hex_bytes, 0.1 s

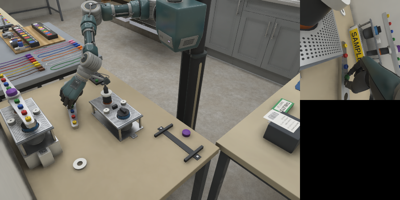R -366 626 794, -43 89 16, -34 0 -94, 5, tips 15 31 125, 15 59 127, 6 43 74, -9 40 66, -21 39 59. Base. Camera 1458, -1 60 80, 100 1 0

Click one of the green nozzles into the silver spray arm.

80980B7F4800800800FFF8058137F88017F27F98008008008008007F38068007F3800800800
